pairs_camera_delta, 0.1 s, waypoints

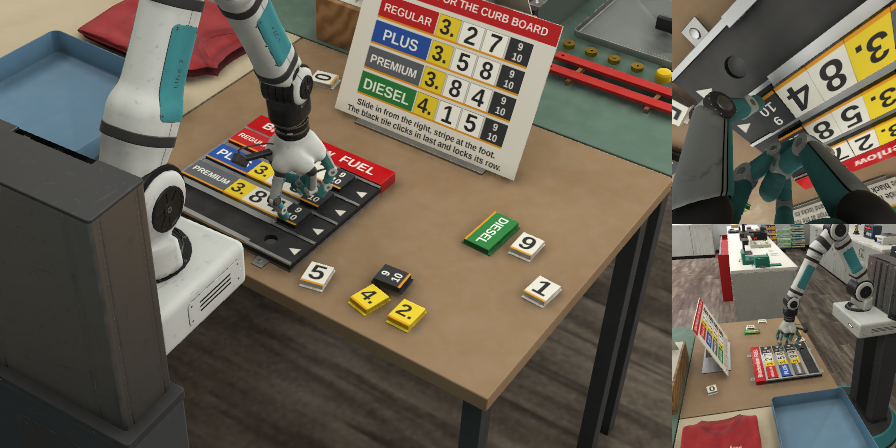R -63 -50 2001, 7 72 69, 58 -59 56, 64, tips 0 -50 148, -20 7 93, 20 28 147, -20 29 148, 13 4 121. Base. Camera 1280, 0 -78 -63

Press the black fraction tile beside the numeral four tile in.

position x=+12 y=-10 z=+10 rotation rx=+3.8 ry=+1.6 rz=-1.2 grip=-1 thumb thumb_x=+0 thumb_y=+1 thumb_z=-1 index index_x=+0 index_y=+0 index_z=+1 middle middle_x=+0 middle_y=+0 middle_z=+0 ring ring_x=+0 ring_y=+0 ring_z=+0 little little_x=+2 little_y=+0 little_z=-2 | base forward=+0 left=+0 turn_left=+0.0
